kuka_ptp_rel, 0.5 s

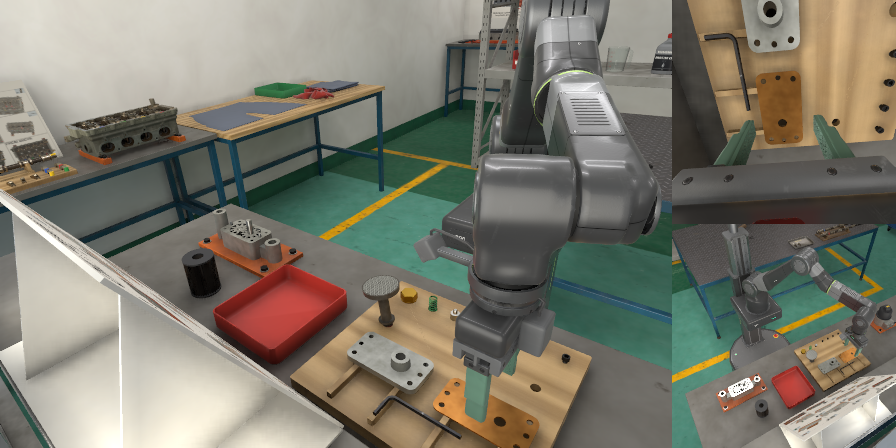R joints -24 57 44 0 79 115, 704 218 76, -1 0 -100, -100 1 1, 68. Torso joints 441. Base. Camera 1056 329 465, -65 -60 -46, -65 76 -7

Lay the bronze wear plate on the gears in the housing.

PTP_REL {A1 0.18, A2 -0.13, A3 0.28, A4 0.00, A5 -0.14, A6 -0.18}
